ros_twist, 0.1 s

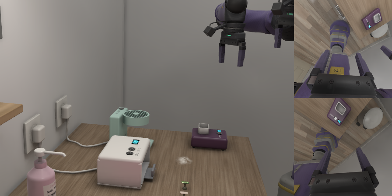R 219 -244 1017, 0 0 -100, 0 -100 0, 68. L 225 -37 1092, 0 0 -100, 0 -100 0, 68. Camera 1121 521 1197, -58 -77 -26, -81 59 3

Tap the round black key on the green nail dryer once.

right_twist: {linear: {x: -0.003, y: 0.000, z: -0.088}, angular: {x: 0.00, y: 0.00, z: 0.00}}
right_gripper: {position: 0.068}
left_twist: {linear: {x: -0.006, y: 0.000, z: -0.087}, angular: {x: 0.00, y: 0.00, z: 0.00}}
left_gripper: {position: 0.068}
